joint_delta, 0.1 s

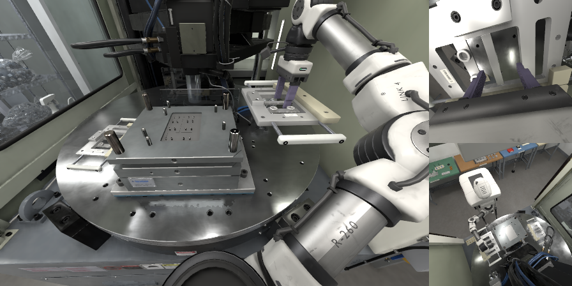R joints 66 119 -73 69 113 -114 -79, 722 -230 486, 1 0 -100, 100 3 1, 67. Torso joints 685. Base. Head 0 40. Camera 257 -1 685, 77 0 -64, 0 -100 0

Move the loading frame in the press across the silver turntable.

R486474471463462516462515 T502 B500500500
